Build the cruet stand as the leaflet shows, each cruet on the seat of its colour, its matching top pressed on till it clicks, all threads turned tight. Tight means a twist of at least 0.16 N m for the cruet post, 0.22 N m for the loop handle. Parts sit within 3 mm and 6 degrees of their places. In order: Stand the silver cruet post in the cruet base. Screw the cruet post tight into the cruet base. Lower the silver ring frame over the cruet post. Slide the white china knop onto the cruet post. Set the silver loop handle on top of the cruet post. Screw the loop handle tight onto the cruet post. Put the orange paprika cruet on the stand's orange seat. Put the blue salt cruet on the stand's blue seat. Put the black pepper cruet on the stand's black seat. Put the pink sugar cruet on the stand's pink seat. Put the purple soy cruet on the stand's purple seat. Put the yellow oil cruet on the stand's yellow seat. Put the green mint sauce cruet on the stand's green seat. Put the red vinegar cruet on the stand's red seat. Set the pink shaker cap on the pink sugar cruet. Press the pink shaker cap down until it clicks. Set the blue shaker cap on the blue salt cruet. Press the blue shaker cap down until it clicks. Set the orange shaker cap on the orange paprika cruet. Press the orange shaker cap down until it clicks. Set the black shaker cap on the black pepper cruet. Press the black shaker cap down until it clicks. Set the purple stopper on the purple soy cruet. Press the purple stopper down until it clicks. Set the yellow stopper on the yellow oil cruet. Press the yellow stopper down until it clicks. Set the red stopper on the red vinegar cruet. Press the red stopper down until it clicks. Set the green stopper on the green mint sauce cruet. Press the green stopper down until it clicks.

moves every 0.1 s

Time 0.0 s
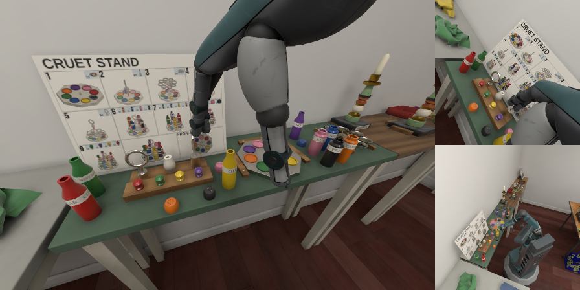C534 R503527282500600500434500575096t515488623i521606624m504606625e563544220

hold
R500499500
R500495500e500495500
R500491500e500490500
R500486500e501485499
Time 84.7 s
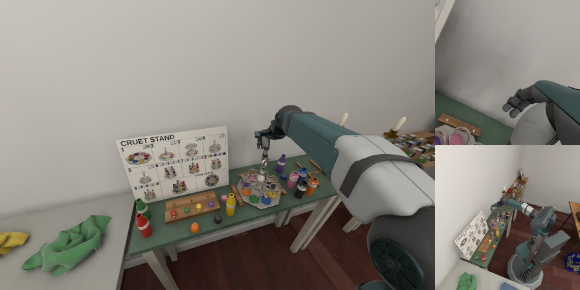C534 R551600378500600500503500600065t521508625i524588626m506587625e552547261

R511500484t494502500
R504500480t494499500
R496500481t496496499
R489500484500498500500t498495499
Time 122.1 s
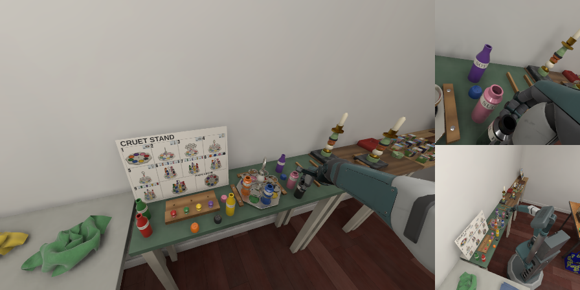C534 R593629355486599510556500583034t515522624i523572625m506571625e557544248

Rt500504500i500495500m500495500
Rt500501500i500495500m500495500
Rt500503499i500499499m500499499
Rt501510498i500497499m500497499
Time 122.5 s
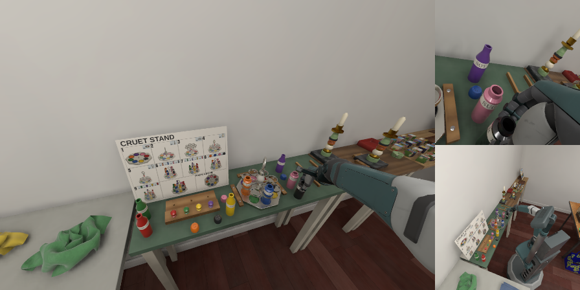C534 R593629355486599510556500583031t515522625i524568626m506567625e557544248

Rt501516496i499495498m500495497
Rt501516497i499493499
R500498500t501515496i499492498m500492497
R499491501
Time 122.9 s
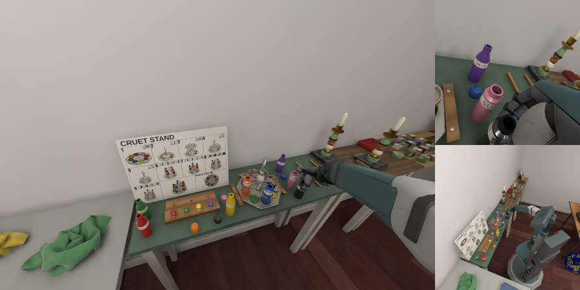C534 R593629355486599510556500583029t516525624i524569625m507568625e557544248

R497482501
R489475503500497500500m499493498
R480470507500495500500
R470468511500493500500
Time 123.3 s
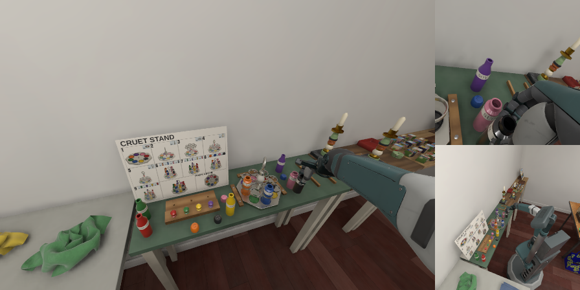C534 R588619357486599509553500585028t516525624i524568625m506568625e556543246

R464469514500492500500
R461475516500491500500
R461482518500491500500
R465492517500492501500
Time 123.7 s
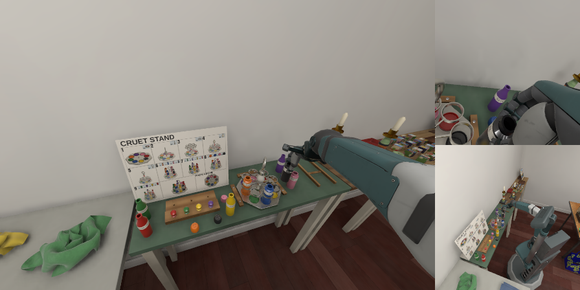C534 R573608364485599507541499591028t516525624i524568625m506568625e554543246

R471502515500494501500
R481509510
R490513505500498500500
R496509501
